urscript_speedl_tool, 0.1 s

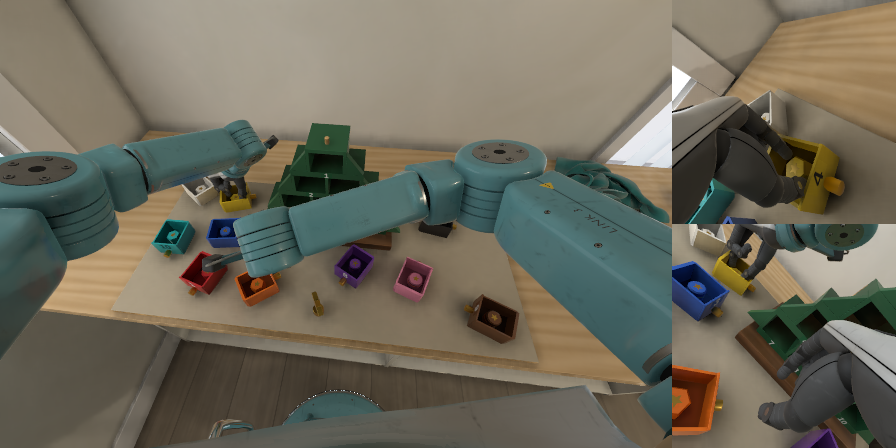R -93 455 270, 0 100 0, -2 0 100, 20, tips 15 22 125, 16 71 126, 7 43 74. L -264 510 466, 1 100 0, 92 -1 -39, 15, tips 15 -24 125, 15 -66 126, 6 -43 68. Base. Camera 1314, 0 81 59, 100 0 0

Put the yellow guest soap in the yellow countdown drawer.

speedl(in_tool([0.000, 0.000, 0.000, 0.00, 0.00, 0.00]), a=5) # right
rq_move(201) # right
set_thumb([0.000, 0.000, 0.000]) # right
set_index([0.000, 0.000, 0.000]) # right
set_middle([0.000, 0.000, 0.000]) # right
speedl(in_tool([-0.001, 0.002, -0.073, 0.00, 0.00, 0.00]), a=5) # left
rq_move(203) # left
set_thumb([0.000, 0.000, 0.000]) # left
set_index([0.000, -0.026, 0.002]) # left
set_middle([0.001, 0.000, 0.011]) # left
set_base([0.000, 0.000, 0.00])
